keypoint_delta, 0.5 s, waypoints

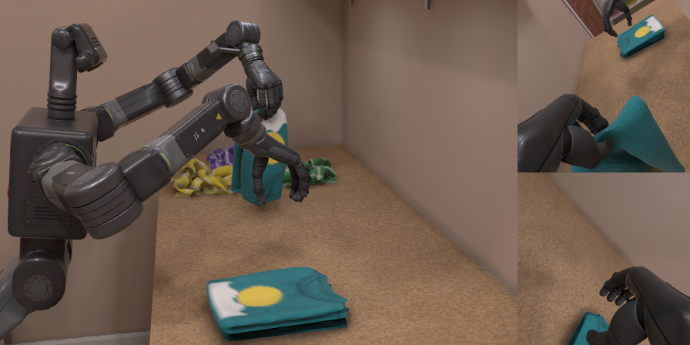R 24 393 1233, 0 100 0, 93 0 37, 52, tips 15 13 124, 21 80 125, 4 80 125, -13 81 122, -27 83 110. L -9 307 1660, -2 100 4, -51 -5 86, 4, tips 15 -39 123, 21 -58 126, 4 -58 125, -13 -53 123, -28 -54 109. Base. Camera 576, -1 27 96, 100 4 0

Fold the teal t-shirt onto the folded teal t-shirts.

R500500500504500502496499498t500500500i500500500m500500500r500500500l500500500 L526484511501501483507499499t502482493i499513495m500507497r500501499l500499500
